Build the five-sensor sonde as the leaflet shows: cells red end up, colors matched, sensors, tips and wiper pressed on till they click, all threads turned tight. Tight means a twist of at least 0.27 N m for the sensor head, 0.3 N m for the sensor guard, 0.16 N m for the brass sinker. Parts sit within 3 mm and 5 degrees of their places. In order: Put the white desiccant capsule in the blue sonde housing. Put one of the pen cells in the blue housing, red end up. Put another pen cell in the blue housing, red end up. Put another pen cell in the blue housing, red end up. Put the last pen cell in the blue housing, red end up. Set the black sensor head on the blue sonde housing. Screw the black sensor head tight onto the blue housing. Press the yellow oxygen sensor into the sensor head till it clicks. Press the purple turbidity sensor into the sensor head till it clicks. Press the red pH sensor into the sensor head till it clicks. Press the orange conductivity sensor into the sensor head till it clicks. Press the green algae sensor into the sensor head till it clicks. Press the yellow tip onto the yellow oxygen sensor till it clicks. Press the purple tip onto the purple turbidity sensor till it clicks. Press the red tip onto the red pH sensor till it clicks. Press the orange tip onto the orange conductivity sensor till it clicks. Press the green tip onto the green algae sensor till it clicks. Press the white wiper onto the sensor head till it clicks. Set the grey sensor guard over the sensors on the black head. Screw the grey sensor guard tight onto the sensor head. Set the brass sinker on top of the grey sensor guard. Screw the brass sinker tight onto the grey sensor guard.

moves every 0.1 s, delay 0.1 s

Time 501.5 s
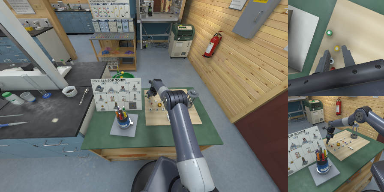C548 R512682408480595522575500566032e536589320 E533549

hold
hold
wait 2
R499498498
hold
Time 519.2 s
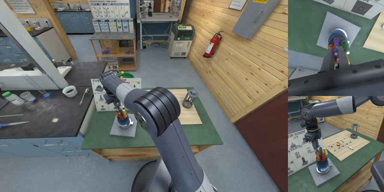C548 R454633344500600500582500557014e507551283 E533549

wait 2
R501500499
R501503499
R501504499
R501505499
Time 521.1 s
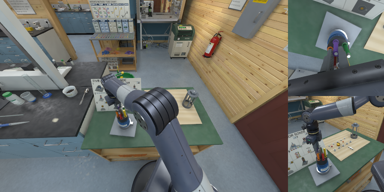C548 R454637345500600500582500557014e506552284 E533549

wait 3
R501498499
R501497499
hold
hold
R501498499500500500510
hold
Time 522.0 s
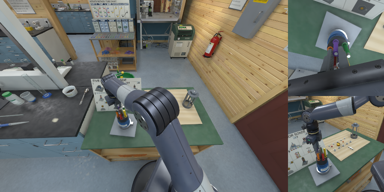C548 R454637344500600500582500557014e507551283 E533549

R501499499
hold
hold
hold
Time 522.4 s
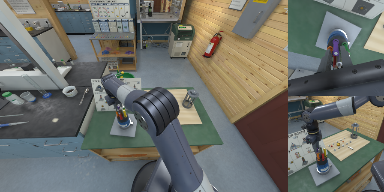C548 R454637344500600500582500557024e507551283 E533549

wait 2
R501487499
R503476499500501500508
R516475499500502500500
R531482499500503500500
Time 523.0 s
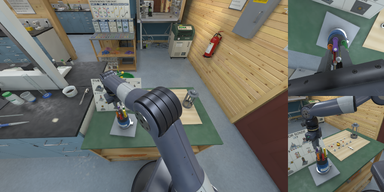C548 R456631344500600500582500557029e508550282 E533549

R544496498500505500500
R551510498500505500500
R552519498500505500500
R550522498500505500500
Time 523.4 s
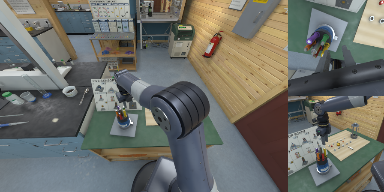C548 R475632344500600500586500551032e518543279 E533549

R550523498500505500500
R550522498500505500500
R550524499500505499500
R548524501500506499500
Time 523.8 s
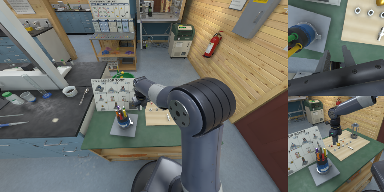C548 R497642344499600500590500544032e527539278 E533549

R547526508500506500500
R543527517500505500500
R534527528500505500500
R523525538500505500500
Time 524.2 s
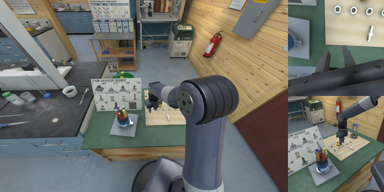C548 R516654349500600499593501536032e533542285 E533549

R511522546500505499500
R502519550501505499500
R496518549501505500500
R494520548501506500500
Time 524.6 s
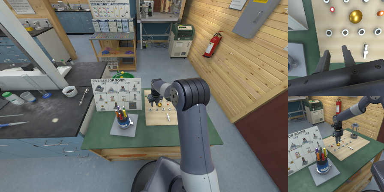C548 R520664370500600499596500529032e534555301 E533549

R494525546501506500500
R494530540501505500500
R496532525501504500500
R498529511
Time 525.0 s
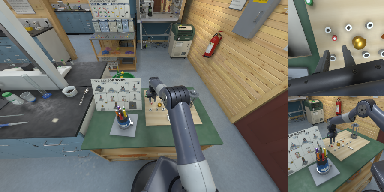C548 R517676389500600499598500521032e533576314 E533549

R499517503501501500500
R499505500
hold
R500499499
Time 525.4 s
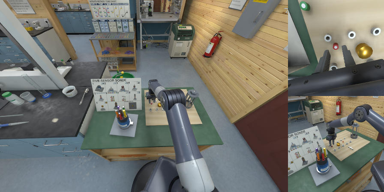C548 R517683391500600500598500519032e532584318 E533549

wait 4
R500499498
hold
hold
R500498499
hold
R500500499
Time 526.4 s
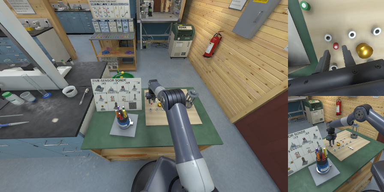C548 R516682391500600500598500520032e532584318 E533549

R500506501
R500511503
R501513502
R501512501
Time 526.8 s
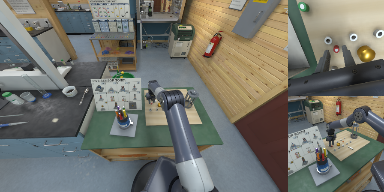C548 R516686392500600500598500520032e532587319 E533549

R500507499
R500502499
hold
R501499499500500500468
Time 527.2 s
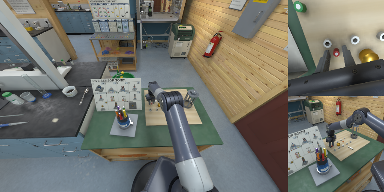C548 R516689392500600500598500520032e532590319 E533549

hold
hold
hold
hold
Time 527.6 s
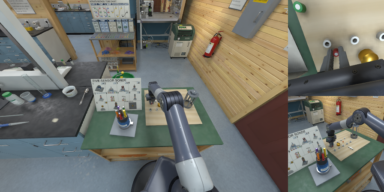C548 R516689392500600500598500520015e532590320 E533549

hold
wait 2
R500488495500501500500
R500476488500502500500
R501470475500503500500
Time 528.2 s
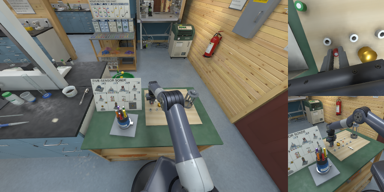C548 R516686391500600500598500518015e532588319 E533549

R502471462500505500500
R501470454500506500500
R499471452500505500500
R494470452500505500500
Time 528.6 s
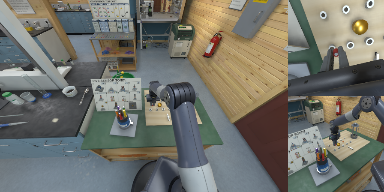C548 R517673374500600500599500511015e532567309 E533549

R487469455499506500500
R480468460499506500500
R474467464499506500500
R468467470499506500500
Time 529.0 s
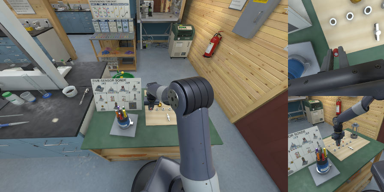C548 R510660356500600501600500502015e531550294 E533549

R463467475500505500500
R459468480500505500500
R457468482499506501500
R457469484499506501500
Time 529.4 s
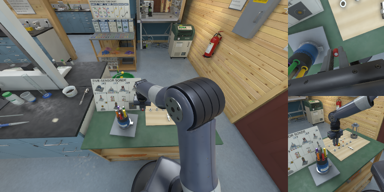C548 R494646345500600500600500494015e526542282 E533549

R458469484500506500500
R457470483500506500500
R456471482500505501500
R455477482500505501500
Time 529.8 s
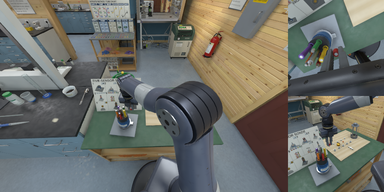C548 R474632338500600500599500485015e520540276 E533549

R456485483500505500500
R470504488500504500500
R485520493500503501500
R496517498
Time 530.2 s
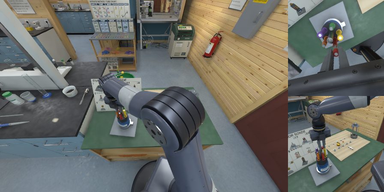C548 R459630332500600500598500478015e513542273 E533549

R500506499
R501500500500500500500
hold
hold
